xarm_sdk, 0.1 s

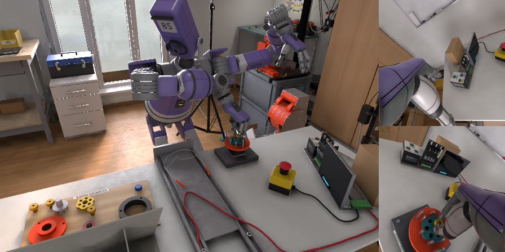R 451 85 118, 0 0 -100, 88 47 0, 5, tips 16 32 124, 16 59 126, 7 44 69, -10 41 60. L 380 372 335, 0 0 -100, -94 -34 0, 96, tips 15 12 123, 21 -106 124, 4 -106 125, -13 -107 122. Base. Camera 1212 -469 688, -79 35 -50, 41 91 -1
right.set_servo_cartesian([450.9, 84.8, 118.3, -179.9, 0.2, 118.0])
right.set_gripper_position(44)
right.move_thumb(15.6, 31.6, 124.3)
right.move_index(15.6, 59.4, 125.7)
right.move_middle(6.8, 43.8, 68.5)
right.move_ring(-10.1, 41.3, 60.2)
left.set_servo_cartesian([379.7, 371.9, 335.0, 179.8, 0.0, -70.2])
left.set_gripper_position(850)
left.move_thumb(15.1, 12.0, 123.1)
left.move_index(21.1, -105.7, 124.2)
left.move_middle(4.0, -106.2, 125.3)
left.move_ring(-12.5, -106.9, 121.6)
base.move(0.0, 0.0, 0.0)

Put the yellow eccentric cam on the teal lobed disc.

right.set_servo_cartesian([450.9, 84.8, 114.8, -179.9, 0.2, 118.7])
right.set_gripper_position(0)
right.move_thumb(16.1, 36.3, 123.2)
right.move_index(16.6, 54.3, 124.3)
right.move_middle(6.7, 43.7, 68.7)
right.move_ring(-10.1, 40.8, 60.6)
base.move(-0.1, 0.2, 0.0)
